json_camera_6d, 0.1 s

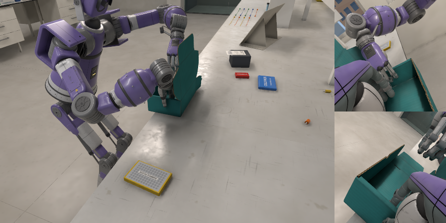R -8 -36 1004, 2 83 55, 21 -54 81, 3, tips 15 38 123, 20 57 125, 1 54 123, -12 54 121. L 23 -200 1094, 1 87 49, 16 -48 86, 40, tips 15 -19 124, 21 -74 126, 4 -75 126, -12 -75 122. Base. Camera 1479, -2 -83 -55
{"right": {"position": [-0.008, -0.036, 1.004], "rotation": [-0.977, -0.102, 0.186, 0.212, -0.541, 0.814], "gripper": 0.003, "thumb": [0.015, 0.038, 0.123], "index": [0.020, 0.057, 0.125], "middle": [0.001, 0.054, 0.123], "ring": [-0.012, 0.054, 0.121]}, "left": {"position": [0.023, -0.200, 1.094], "rotation": [-0.987, -0.072, 0.146, 0.163, -0.483, 0.860], "gripper": 0.040, "thumb": [0.015, -0.019, 0.124], "index": [0.021, -0.074, 0.126], "middle": [0.004, -0.075, 0.126], "ring": [-0.012, -0.075, 0.122]}, "base": [0.000, 0.000, 0.000]}

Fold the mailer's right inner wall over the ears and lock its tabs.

{"right": {"position": [-0.008, -0.037, 1.004], "rotation": [-0.977, -0.102, 0.188, 0.213, -0.539, 0.815], "gripper": 0.000, "thumb": [0.019, 0.074, 0.103], "index": [0.019, 0.031, 0.112], "middle": [0.005, 0.040, 0.115], "ring": [-0.012, 0.052, 0.121]}, "left": {"position": [0.023, -0.200, 1.094], "rotation": [-0.987, -0.072, 0.146, 0.163, -0.483, 0.860], "gripper": 0.040, "thumb": [0.015, -0.019, 0.124], "index": [0.021, -0.074, 0.126], "middle": [0.004, -0.075, 0.126], "ring": [-0.012, -0.075, 0.122]}, "base": [0.000, 0.000, 0.000]}
